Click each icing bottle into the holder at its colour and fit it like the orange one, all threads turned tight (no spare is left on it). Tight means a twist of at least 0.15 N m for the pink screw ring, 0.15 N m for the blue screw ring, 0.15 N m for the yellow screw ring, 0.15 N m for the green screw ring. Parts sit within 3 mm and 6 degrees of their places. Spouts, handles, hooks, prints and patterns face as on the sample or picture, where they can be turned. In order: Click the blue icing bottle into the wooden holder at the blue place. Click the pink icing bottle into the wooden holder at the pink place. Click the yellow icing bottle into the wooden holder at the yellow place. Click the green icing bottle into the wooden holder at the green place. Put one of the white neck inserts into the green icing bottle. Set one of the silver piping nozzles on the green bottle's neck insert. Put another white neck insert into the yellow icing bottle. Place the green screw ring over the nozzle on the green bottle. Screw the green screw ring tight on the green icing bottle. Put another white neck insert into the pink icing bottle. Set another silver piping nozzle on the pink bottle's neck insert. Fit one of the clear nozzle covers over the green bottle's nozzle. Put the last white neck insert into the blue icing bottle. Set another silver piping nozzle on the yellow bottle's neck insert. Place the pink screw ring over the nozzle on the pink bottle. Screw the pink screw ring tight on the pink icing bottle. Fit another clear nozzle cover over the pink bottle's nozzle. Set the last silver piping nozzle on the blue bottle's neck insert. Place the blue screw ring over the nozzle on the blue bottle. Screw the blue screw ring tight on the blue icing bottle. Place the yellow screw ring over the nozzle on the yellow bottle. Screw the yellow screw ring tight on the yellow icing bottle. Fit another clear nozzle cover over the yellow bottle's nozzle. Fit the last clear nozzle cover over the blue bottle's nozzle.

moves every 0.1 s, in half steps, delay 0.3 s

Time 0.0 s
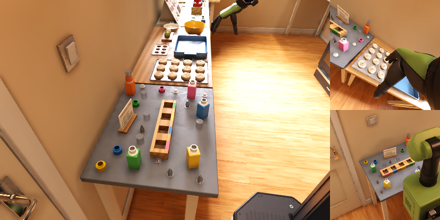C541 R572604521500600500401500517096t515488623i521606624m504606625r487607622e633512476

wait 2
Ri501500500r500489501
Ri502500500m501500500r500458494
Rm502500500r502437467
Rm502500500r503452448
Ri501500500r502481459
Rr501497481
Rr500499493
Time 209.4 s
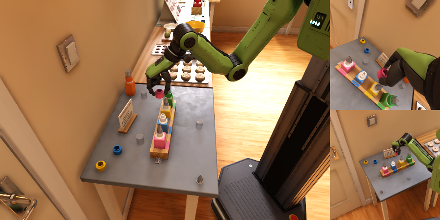C541 R489618407505600499401505487019t515522624i515567626m506545563r490543555e565610435

R501512416500464504500t502518496
R502524428500470504500
R503536444500478504500
R502544468
R502544487
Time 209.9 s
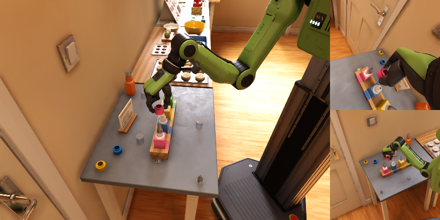C541 R488619385501600500411501455019t515522624i515567626m506545563r490543555e567608420

R501532498
R500516500
R500506500500500500500
hold
hold
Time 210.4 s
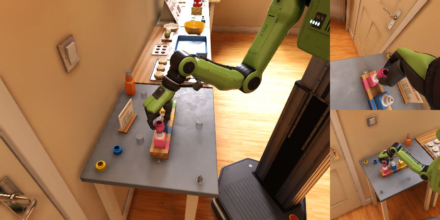C541 R489629380500600500414500449019t515522624i515567626m506545563r490543555e570609419

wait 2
R502502501
R502506501
R500510500
R500510500
R500510500
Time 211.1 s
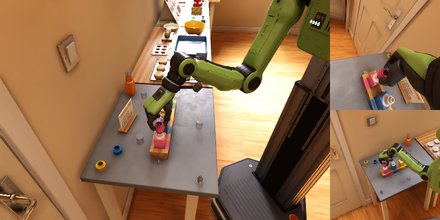C541 R489630380500600500414500449019t515522624i515567626m506545563r490543555e571610419

R500510500
R500510500
R500510500
R500512500
R500512500500502500500
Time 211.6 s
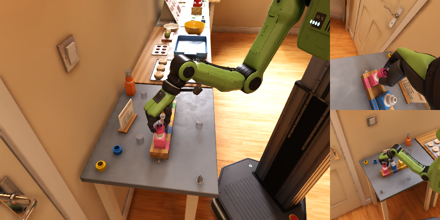C541 R489633380500600500414500449019t515522624i515567626m506545563r490543555e571610419

R500508500
hold
hold
Rt501509498i502491498m500500501r500500501
Rt500496500i500504500m500500502r500499502
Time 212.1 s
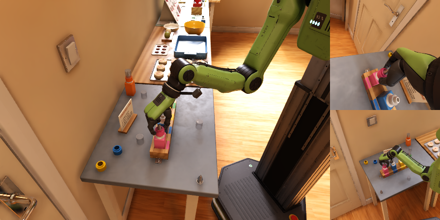C541 R489635380500600500414500450019t515523624i515567626m506545563r490543555e572610420

Rt498495500i501504500m500500503
Rt493497500i507502500r500499502
Rt486502500i513498500m500500502r500500502
Rt484507500i515494500m500500502r500500502
Rt489508500i510493500
Rt499511500i501490499r500500501
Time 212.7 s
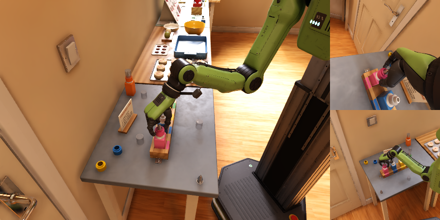C541 R489635380500600500414500450024t510518624i520570626m506545566r490542558e572610420

Rt509515499i494485496m500500501r500500501
Rt513518498i491483494
Rt515512499i492486495
Rt515511499m500500501r500500501
Rt515512498i492486495
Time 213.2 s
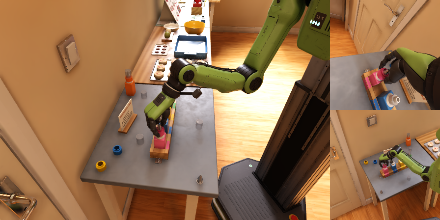C541 R489635380500600500414500450008t499529624i531560625m506545568r490542560e572610420

R501500498500500500500t515513497i492486494
Rt515515496i492486494
Rt514516495i492485493
Rt514518495i494484494
Ri496483494
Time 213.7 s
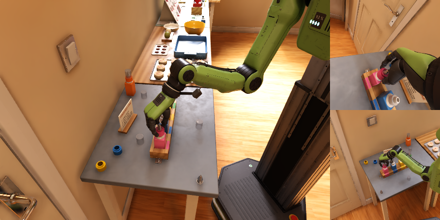C541 R488635380500600500414500450015t506525625i525563626m506545569r490542561e572610420

R502498501t510520495
Rt503499500i497502500
Rt501496499i499505500
Rt500495499i500505500
Rt496497500i505503500
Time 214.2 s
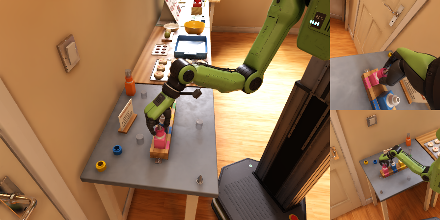C541 R489636380500600500414500450019t515522625i516567626m506545569r490542561e572610420

Rt489501500i511499500
Rt484506500i515495500
Rt486508500i513493500
R500500500t495509500i505491499
Rt506514499i496486497
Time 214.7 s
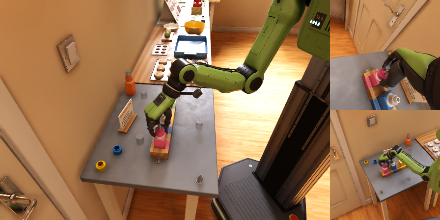C541 R489635380500600500414500450024t507519625i524570626m506545569r490542561e572610420

Rt512518498i491483495
Rt515513499i491486495
hold
Rt514513498
Rt514514497i493486494
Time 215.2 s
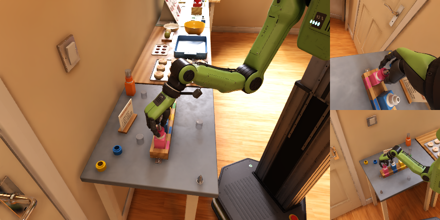C541 R489635380500600500414500450009t500528625i530560625m506545569r490542561e572610420

Rt514515496i492486494
Rt514516496i492485494
Rt513518495i493484494
Rt512519495i495483494
Rt510520494i497483494
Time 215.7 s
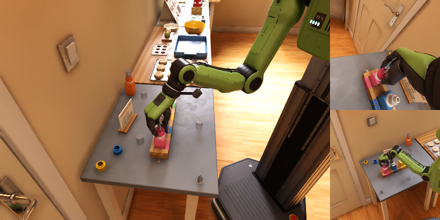C541 R489635380500600500414500450016t508524625i523564626m506545569r490542561e572610420

Rt502500499i497501500
Rt500497499i499504500
Rt499495500i500505500
Rt497497500i503503500
Rt491499500i509500500
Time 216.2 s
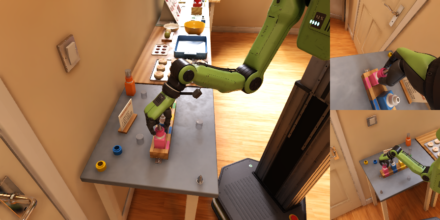C541 R489635380500600500414500450021t516521624i515568626m506545569r490542561e572610420

Rt485504500i514496500
Rt484507500i514493500
Rt491509500i508492500
Rt501512500i499489498
Rt510516499i492484496
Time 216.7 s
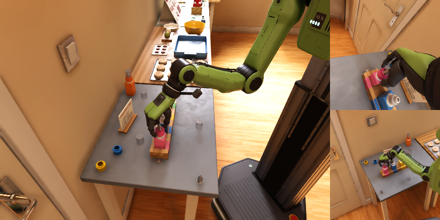C541 R489635380500600500414500450020t500521625i530567626m506545569r490542561e572610420

Rt513517497i491483494
Rt515512499i492486495
Rt515512499
Rt515513498i491486494
Rt515514497
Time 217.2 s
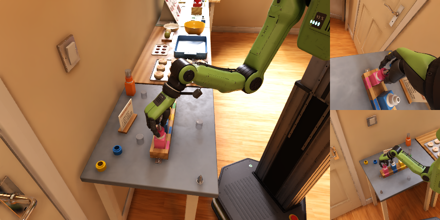C541 R489635380500600500414500450009t500528625i530560626m506545569r490542561e572610420

Rt514516495i492485493
Rt513517495i493484494
Rt513519495i494484494
Rt511520495i496483494
Rt509520494
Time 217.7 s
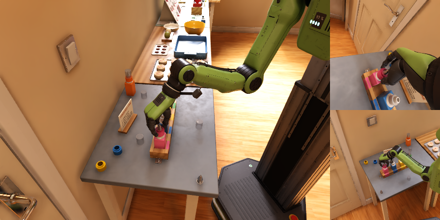C541 R489635380500600500414500450017t508523625i523564626m506545569r490542561e572610420

Rt501499499i498502500
Rt499495499i499505500
Rt498496500i501505500
Rt493498500i506502500
Rt487502500i512498500
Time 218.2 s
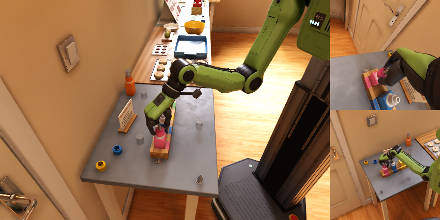C541 R489636380500600500414500450022t516520624i515569626m506545569r490542561e572610420

Rt484506500i515494500
Rt488508500i511492500
Rt497510500i503490499
Rt507515499i495486496
Rt512518498i491483494
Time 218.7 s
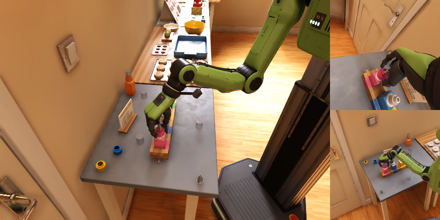C541 R489635380500600500414500450017t498523625i532566626m506545569r490542561e572610420

Rt515512499i492486495
Ri492487495
Rt514512498i491486495
Rt514513497i491486494
Rt515515496
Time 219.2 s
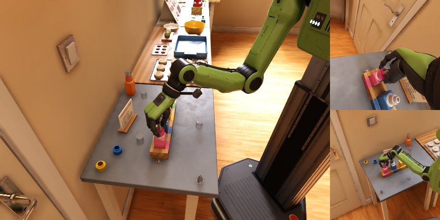C541 R489635380500600500414500450010t502528625i530561625m506545569r490542561e572610420

Ri493485494
Rt514518495i494484494
Ri495483494
Rt511520494i497482494
Rt503500499i497501500
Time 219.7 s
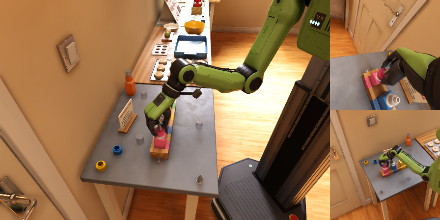C541 R489635380500600500414500450017t509523625i522565626m506545569r490542561e572610420

Rt500497499i499504500
Rt499496500i500505500
R500500500t495497500i503503500
Rt489500500i509499500
Rt484504500i514495500
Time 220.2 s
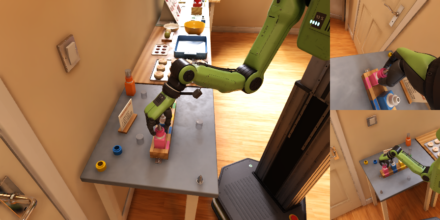C541 R489635380500600500414500450022t516520624i516569626m506545569r490542561e572610420

Rt485507500i514493500
Rt493509500i507492499
Rt504513500i498488498
Rt512517498i492483495
Rt513517497i491483494
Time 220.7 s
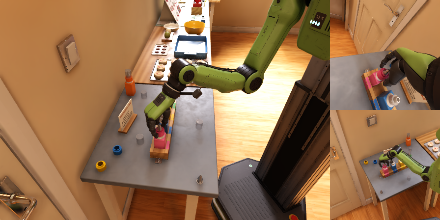C541 R489636380500600500414500450017t497523625i532565626m506545569r490542561e572610420

Rt514512498i492487495
Rt514512498i492487495
Rt515513498i492487495
Rt514515497i492486494
Rt514516496i492486494
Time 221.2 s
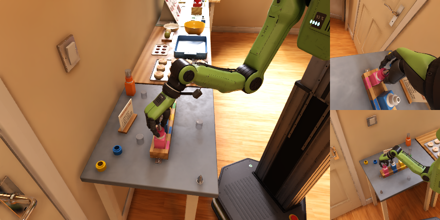C541 R489636380500600500414500450011t502527625i529561626m506545569r490542561e572610420

Rt513517495i493485494
Rt512519495i495484494
Rt510520494i497483494
Rt508520494
Rt501498499i499503500
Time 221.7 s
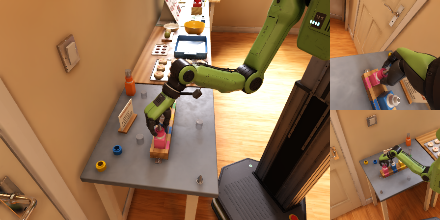C541 R489636379500600500414500450018t512523625i518565626m506545569r490542561e573610420

Rt499495499i500505500
Rt497496500i502505500
Rt492498500i507502500
Rt486503500i513497500
Rt485507500i515493500
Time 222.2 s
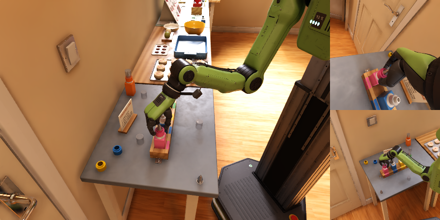C541 R489635379500600500414500450024t515519624i516570626m506545569r490542561e573610420

Rt490508500i510492500
Rt499511500i501490499
Rt508515499i493485496
Rt513518498i491483494
Rt515512499i492486495
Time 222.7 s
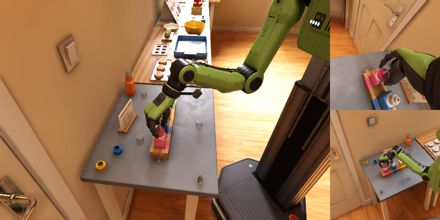C541 R489635380500600500414500450012t498527624i532562626m506545569r490542561e572610420

Rt515511499
Rt515512498i492486495
Rt514514497i492486494
Rt514515496
Rt514517495i494485493
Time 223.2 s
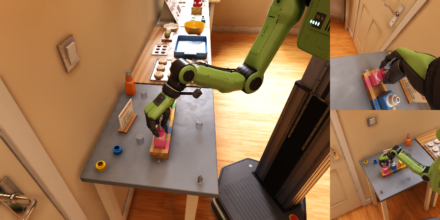C541 R489635380500600500414500450011t502527625i529561626m506545569r490542561e572610420

Rt513518495i494484494
Rt512519495
hold
Rt502499499i498502500
Rt501496499i499505500
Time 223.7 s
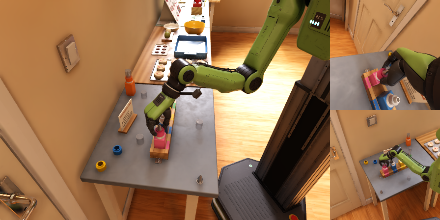C541 R489636380500600500414500450017t512523625i519565626m506545569r490542561e572610420

Rt500495500i499505500
Rt495497500i504503500
Rt489501500i511499500
Rt484506500i515495500
Rt486508500i513493500
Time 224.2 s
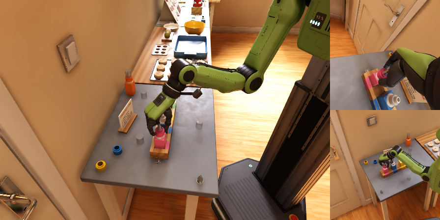C541 R489635379500600500414500450025t515519624i516571626m506545569r490542561e572610420

Rt495509500i505491499
Rt506514499i496486497
Rt512517498i491483495
Rt516513499
R500500500t515512499i492486495
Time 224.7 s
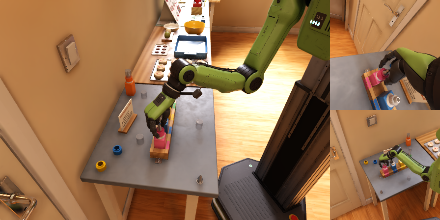C541 R489635380500600500414500450010t499528625i532560625m506545569r490542561e572610420

Ri492486495
Rt514514497i492486494
Rt514515496i492486494
Rt514516495i492485493
Rt514518495i493484494
